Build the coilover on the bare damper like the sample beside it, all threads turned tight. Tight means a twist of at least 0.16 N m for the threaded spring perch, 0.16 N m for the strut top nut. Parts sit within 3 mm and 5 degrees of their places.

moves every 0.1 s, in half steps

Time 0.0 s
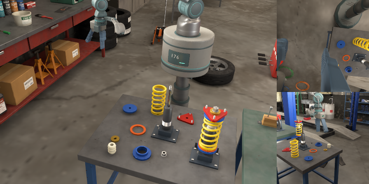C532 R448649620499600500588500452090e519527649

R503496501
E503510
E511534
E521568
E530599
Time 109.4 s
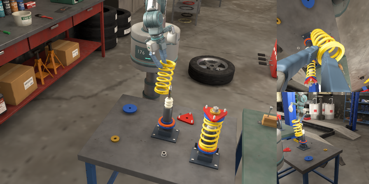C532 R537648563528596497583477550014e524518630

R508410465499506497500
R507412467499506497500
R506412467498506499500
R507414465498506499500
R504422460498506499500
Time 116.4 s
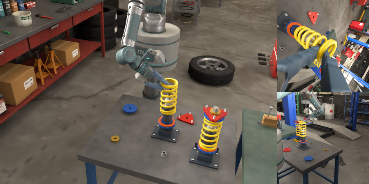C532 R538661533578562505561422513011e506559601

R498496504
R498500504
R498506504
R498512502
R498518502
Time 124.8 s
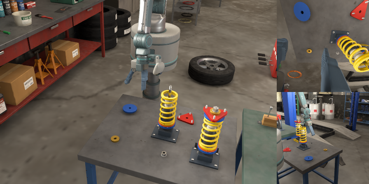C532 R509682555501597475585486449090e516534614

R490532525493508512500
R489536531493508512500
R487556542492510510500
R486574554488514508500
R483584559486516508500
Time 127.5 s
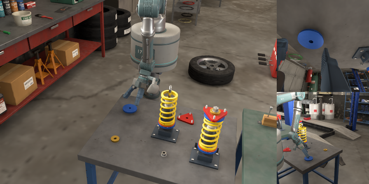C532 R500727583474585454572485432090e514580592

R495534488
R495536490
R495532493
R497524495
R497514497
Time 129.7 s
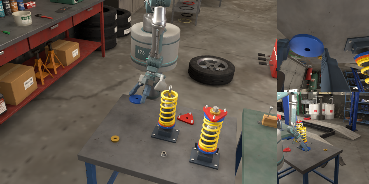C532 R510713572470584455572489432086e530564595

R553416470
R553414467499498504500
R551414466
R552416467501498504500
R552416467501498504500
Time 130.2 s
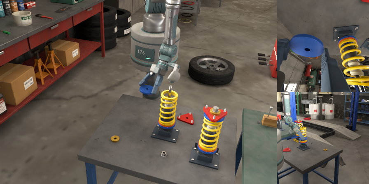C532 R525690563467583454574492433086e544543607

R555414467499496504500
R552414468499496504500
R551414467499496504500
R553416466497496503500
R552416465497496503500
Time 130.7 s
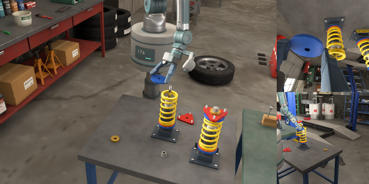C532 R540668554466581452576494435086e551528621

R547420462497496503500
R539432448499496499500
R529448434499494493500
R519466422499492487500
R510480418498492486500
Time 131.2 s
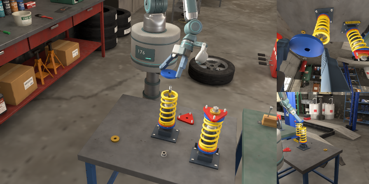C532 R550652537472582450579490439086e551524625

R505496437501494486500
R504508459502496490500
R501512483502496496500
R499510499
R498504504
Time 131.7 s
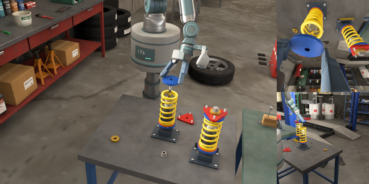C532 R551654526480585450580485442086e548528620

hold
hold
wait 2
R498496507
hold
R498496504501500502500
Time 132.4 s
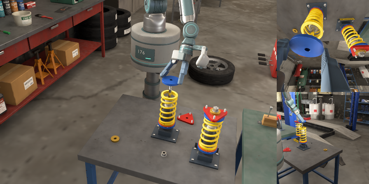C532 R551655527480585451580485442086e548528620

hold
hold
R500498503
R500502503
R500508503
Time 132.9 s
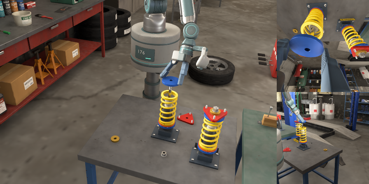C532 R551656526480585451580486442086e548529619

R500516503
R500526503
R500536503
R500544503
R498550504
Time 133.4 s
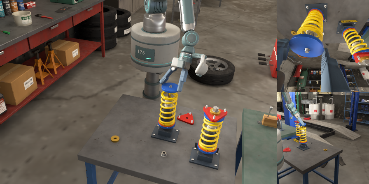C532 R551666526479585451580486442086e550534615

R498544504
R498534504
R500518506
R500506506
hold
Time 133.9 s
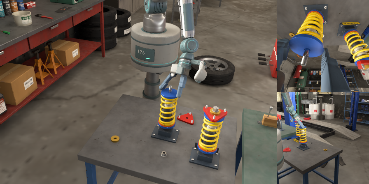C532 R551673526479585451580486442086e551540611

hold
hold
R498498504499500498510
hold
hold
hold
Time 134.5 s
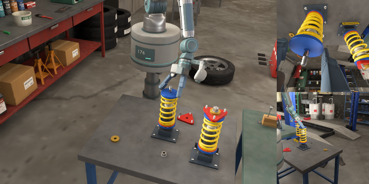C532 R551673526480585451580485442090e551540611

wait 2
R500494503
R501492502
R505480506500502500500
R512472514500502500460
R528478529501504501460
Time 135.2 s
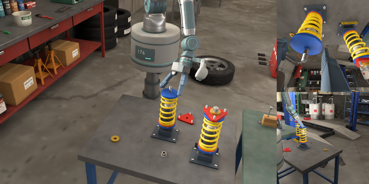C532 R553670527480585451579485441090e551537613

R544494541501506504460
R563516549501510504460
R575534556503514506470
R581546556503516506500
R577548556503516506500
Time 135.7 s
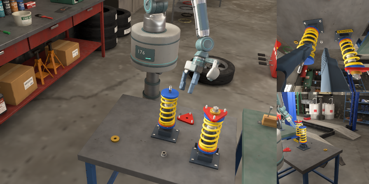C532 R570676540471585455573490433027e566541616

R563556550503516506500
R550568543504516504500
R531586535506516502500
R518598528507518504500
R513602526508518503500
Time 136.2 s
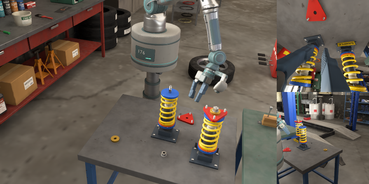C532 R582697550460585465562497421027e582560613

R511602526506518502500
R509598526506518502500
R509590523506516502500
R506566516504512500500
R504542512503506499500
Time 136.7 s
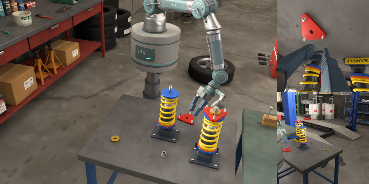C532 R585723555453585478548503413027e588584609

R502518508
hold
R499496502498500499500
hold
hold
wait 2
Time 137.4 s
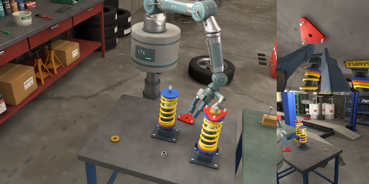C532 R585725556453586478548503412027e588587609

R500502500
R499508497
R497518494
R497526494500502500500
R496530495
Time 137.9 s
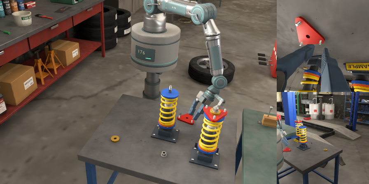C532 R585729555453586479547504412027e588592608

R495532497
R495530497
R496524500
R497516501
R497508501
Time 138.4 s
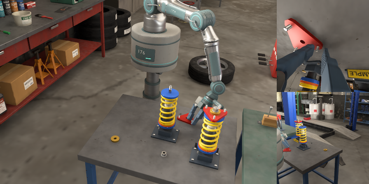C532 R584737554453586479547504412027e587600607

R497502505
R495500509
R496500507500500500474
R496500507
hold
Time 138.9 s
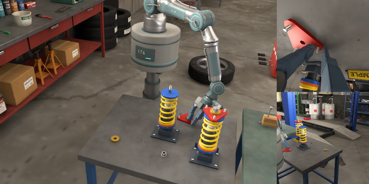C532 R583738554453586479547504412026e587600607

hold
hold
hold
hold
hold
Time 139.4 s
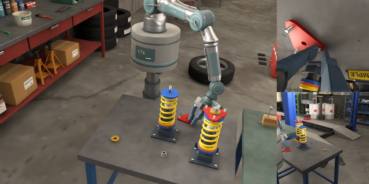C532 R583738554453586478547503412015e587600607

hold
hold
hold
hold
R498490503
R498478503
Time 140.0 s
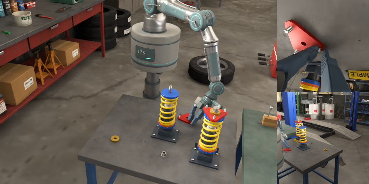C532 R583738555453586478547503412015e587599607

R496454500500502500500
R490432494500506500500
R480412491500510500500
R473400488500514500500
R470394485500516500500
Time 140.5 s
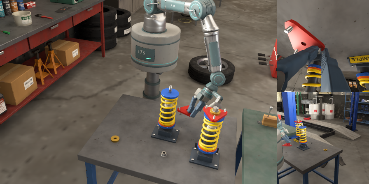C532 R579719552453586481541502409015e584582606

R470392484499516502500
R470392485499516502500
R467392485499518502500
R467394484500518500500
R469394484500516500500
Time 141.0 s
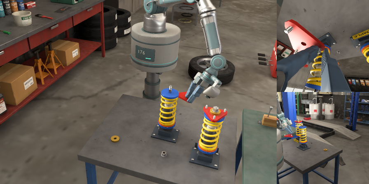C532 R571691547450586488526501403015e575561608

R469394485498516501500
R468392486498516501500
R468392485500516502500
R467396482500518502500
R459412474498522500500
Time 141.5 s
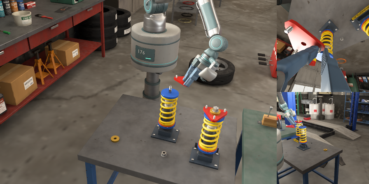C532 R562663542449586494511500401015e566545612

R450430464498524500500
R435452454500530502500
R425472443500534502500
R423486438498534500500
R427492442498532500500
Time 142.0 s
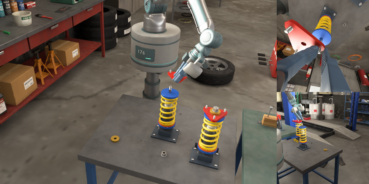C532 R545652528450586508482499402015e555551604

R441502456498526502500
R460512471499518502500
R479514488
R494510500
R499504504500500500500
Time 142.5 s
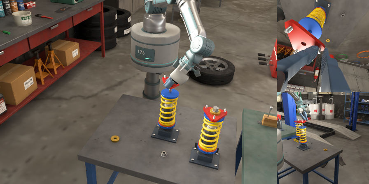C532 R535655521450586515468498405015e550563598

hold
hold
hold
R499498504
R500502506
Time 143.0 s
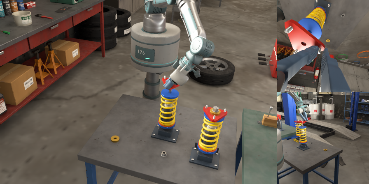C532 R535656521450586515468498405015e549564598

R498506507500498500500
R499510509502496499500
R498516507
R499524504499498498500
R499532504
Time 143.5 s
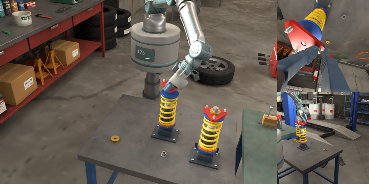C532 R535662521451586514470498405015e550565597

R500534506
R499532504
R499524504
R499512504
R499504504
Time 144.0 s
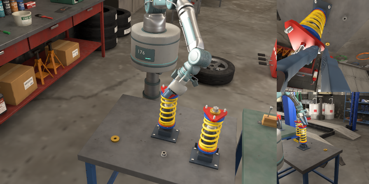C532 R535669522451586514470498405015e550569596

hold
hold
R499498503501500502510
R499496503501500502508
hold
hold
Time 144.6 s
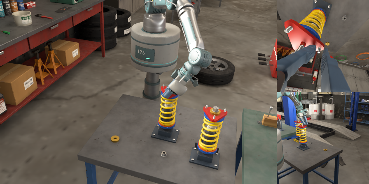C532 R535669521450586514470498405022e550570596

hold
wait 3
R499498503
R498490501
R497480499
R502462499
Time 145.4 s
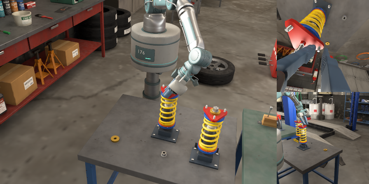C532 R535667521450586514470498405023e550570596

R503450503499498498539
R487452513498492501500
R462462525498484501500
R432478539500478500500
R412490550500474500500
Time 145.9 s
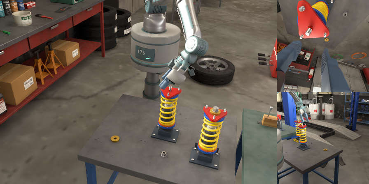C532 R528657525449586508480498402062e546554601

R403496555500472500500
R403496554500472502500
R408504547500472502500
R416516538500472500500
R432540515498474500500
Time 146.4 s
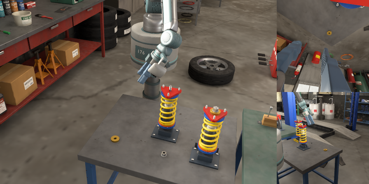C532 R503659537448585494508497400062e533538610

R448566495498476500500
R462586478500476502500
R466594471500476502500
R470598467498476500500
R469598469498476500500
